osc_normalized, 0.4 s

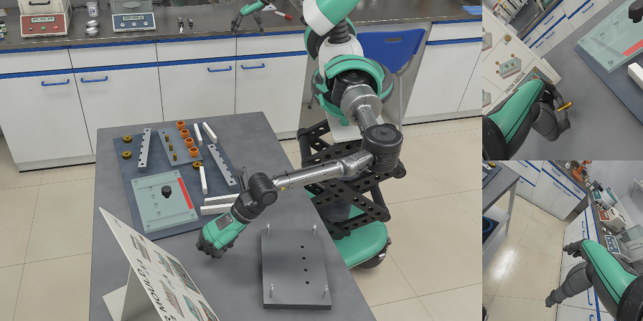R 391 -308 207, 0 0 -100, 100 0 0, 96, tips 15 -12 123, 21 106 124, 4 106 125, -13 107 122, -28 104 102. L 453 681 17, 1 0 -100, -92 -38 -1, 1, tips 18 -34 106, 19 -57 108, 6 -44 65, -10 -41 58, -22 -41 53. Base. Camera 398 1368 844, 0 -79 -61, -100 -2 3

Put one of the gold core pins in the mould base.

[0.000, 0.000, 0.000, 0.000, 0.000, 0.000, -1.00, 0.000, 0.000, 0.000, 0.000, 0.000, 0.000, 0.000, 0.000, 0.000, 0.000, 0.000, 0.000, 0.000, 0.000, 0.000, -0.375, 0.057, 0.083, -0.004, 0.004, 0.420, 1.00, 0.000, 0.000, 0.000, 0.000, 0.000, 0.000, 0.000, 0.000, 0.000, 0.000, 0.000, 0.000, 0.000, 0.000, 0.000, 0.000, 0.000, 0.000]
